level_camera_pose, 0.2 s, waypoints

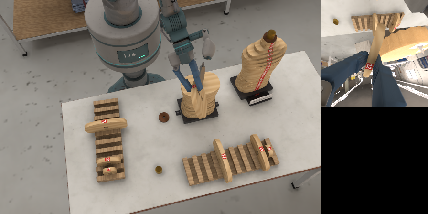R 93 915 575, 33 63 -70, 91 -40 7, 17. Base. Camera 1283, -4 88 48, 100 5 0
R523729394533563430591460507017 B500500500

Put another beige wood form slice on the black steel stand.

R532712408516541410565427478000
